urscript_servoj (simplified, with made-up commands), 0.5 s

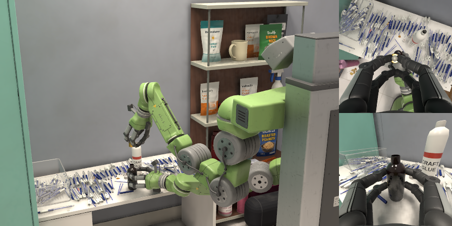R joints -53 31 22 31 83 21 -2, 609 383 60, 82 57 -9, 57 -82 1, 34, tips 18 -24 146, 18 26 146, -18 26 146, -18 -24 145. L joints 21 8 90 40 61 -148 150, 571 383 231, 40 15 -91, 34 -94 0, 4, tips 18 8 146, 18 -12 146, -18 -5 145, -18 5 145. Torso joints 179. Camera -1031 901 867, 88 -37 -29, -39 -92 -1
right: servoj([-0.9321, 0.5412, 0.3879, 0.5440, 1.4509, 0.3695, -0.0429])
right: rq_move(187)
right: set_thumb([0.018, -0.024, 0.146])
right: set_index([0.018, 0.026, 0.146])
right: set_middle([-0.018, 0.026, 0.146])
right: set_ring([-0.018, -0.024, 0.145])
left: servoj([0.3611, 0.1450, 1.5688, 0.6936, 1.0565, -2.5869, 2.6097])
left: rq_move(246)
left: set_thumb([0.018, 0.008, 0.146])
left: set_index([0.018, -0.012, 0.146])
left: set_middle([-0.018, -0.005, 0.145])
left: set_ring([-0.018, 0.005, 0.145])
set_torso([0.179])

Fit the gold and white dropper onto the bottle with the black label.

right: rq_move(216)
right: set_thumb([0.018, 0.010, 0.129])
right: set_index([0.018, -0.022, 0.119])
right: set_middle([-0.018, -0.021, 0.119])
right: set_ring([-0.018, 0.021, 0.120])
left: servoj([0.3342, 0.2078, 1.4527, 0.7106, 0.9767, -2.4963, 2.5613])
left: rq_move(255)
left: set_thumb([0.018, -0.023, 0.126])
left: set_index([0.018, 0.032, 0.112])
left: set_middle([-0.018, 0.036, 0.112])
left: set_ring([-0.018, -0.036, 0.112])
